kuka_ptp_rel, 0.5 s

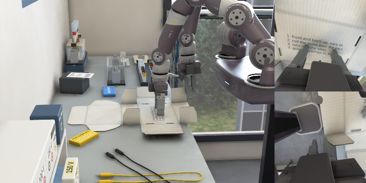R joints -18 2 40 126 34 17 -103, 257 -86 56, -8 14 -99, 100 -2 -9, 20. L joints -27 40 11 106 0 22 26, 403 16 15, 1 0 -100, -3 -100 0, 70. Torso joints 656. Base. Camera 613 1461 575, -8 -95 -32, -100 8 0

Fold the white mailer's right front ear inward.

R: PTP_REL {A1 2.95, A2 5.63, A3 -9.63, A4 -3.69, A5 -11.15, A6 10.78, A7 9.03}
R: GRIP(20.0)
L: PTP_REL {A1 0.01, A2 -0.01, A3 -0.02, A4 -0.01, A5 0.06, A6 0.05, A7 -0.07}
L: GRIP(70.0)
